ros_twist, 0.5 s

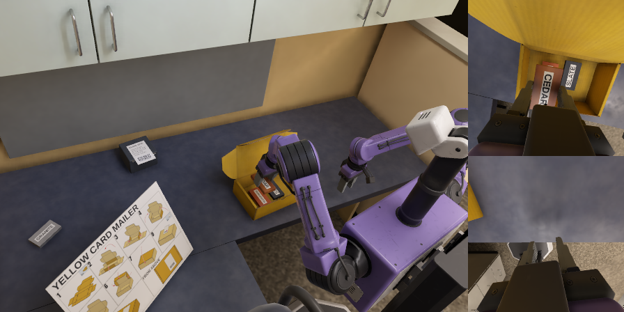R 359 -240 71, 0 0 -100, 1 -100 0, 40. L 517 65 129, 20 -1 -98, -9 -100 -1, 51. Base. Camera -123 793 1188, 53 -47 -71, -57 -81 11

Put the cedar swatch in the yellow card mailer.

right_twist: {linear: {x: 0.000, y: 0.000, z: 0.000}, angular: {x: 0.00, y: 0.00, z: 0.00}}
right_gripper: {position: 0.040}
left_twist: {linear: {x: 0.006, y: -0.004, z: -0.044}, angular: {x: 0.00, y: 0.00, z: 0.00}}
left_gripper: {position: 0.042}
cmd_vel: {linear: {x: 0.000, y: 0.000}, angular: {z: 0.000}}
